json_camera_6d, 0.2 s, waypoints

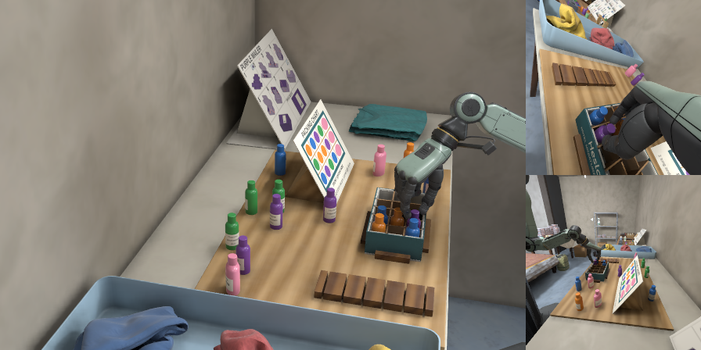R 355 81 1573, -5 89 45, -89 17 -42, 14, tips 19 33 148, 21 79 149, 9 54 77, -14 51 69. Base. Camera 908, 0 -89 -46
{"arm": {"position": [0.355, 0.081, 1.573], "rotation": [0.454, 0.418, -0.787, -0.890, 0.167, -0.425], "gripper": 0.014, "thumb": [0.019, 0.033, 0.148], "index": [0.021, 0.079, 0.149], "middle": [0.009, 0.054, 0.077], "ring": [-0.014, 0.051, 0.069]}, "base": [0.000, 0.000, 0.000]}

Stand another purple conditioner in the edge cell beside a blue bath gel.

{"arm": {"position": [0.346, 0.065, 1.567], "rotation": [0.453, 0.413, -0.790, -0.890, 0.157, -0.428], "gripper": 0.014, "thumb": [0.019, 0.032, 0.148], "index": [0.020, 0.080, 0.149], "middle": [0.008, 0.053, 0.085], "ring": [-0.013, 0.049, 0.077]}, "base": [0.000, 0.000, -0.001]}
